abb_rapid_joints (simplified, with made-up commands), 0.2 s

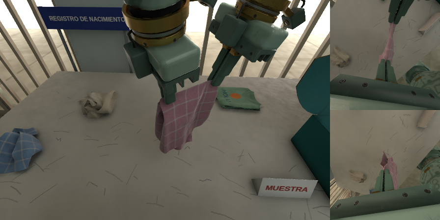R joints 139 33 -99 98 -87 98 93, 510 -87 258, 5 26 -96, -85 -50 -18, 2. L joints 135 19 -85 108 142 -109 66, 449 10 257, 25 -9 -96, -85 -49 -18, 3. Torso joints 188. Base. Head 3 42. Camera 220 4 426, 74 4 -67, 5 -100 0
T_ROB_R: MoveAbsJ [139.1,32.8,-98.5,97.5,-86.9,97.6,92.7], v10, fine, tool0;
T_ROB_R: g_MoveTo 2.0;
T_ROB_L: MoveAbsJ [135.4,19.0,-84.5,108.2,141.7,-109.2,65.6], v10, fine, tool0;
T_ROB_L: g_MoveTo 2.7;
Set_torso [188.1];
Set_base [0.0,0.0,0.0];
Set_head [3.0,42.0];

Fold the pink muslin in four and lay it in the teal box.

T_ROB_R: MoveAbsJ [141.0,35.6,-98.0,101.4,-88.1,96.9,100.6], v80, fine, tool0;
T_ROB_R: g_MoveTo 0.0;
T_ROB_L: MoveAbsJ [134.3,18.9,-82.2,107.3,141.3,-110.6,59.5], v60, fine, tool0;
T_ROB_L: g_MoveTo 0.0;
Set_base [0.0,0.1,0.0];
